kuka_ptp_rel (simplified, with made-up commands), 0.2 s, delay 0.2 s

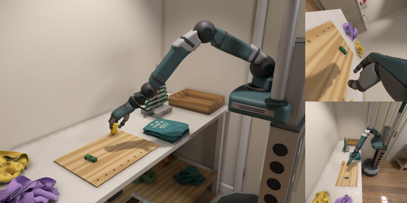R joints -47 55 88 -13 -34, 544 511 862, 45 0 -89, 28 95 14, 14, tips 15 26 124, 15 68 126, 6 43 74. Torso joints 647. Base. Camera -277 1249 1371, 59 -73 -33, -78 -63 0

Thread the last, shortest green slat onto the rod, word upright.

PTP_REL {A1 -2.73, A2 6.42, A3 -9.95, A4 2.99, A5 -6.07}
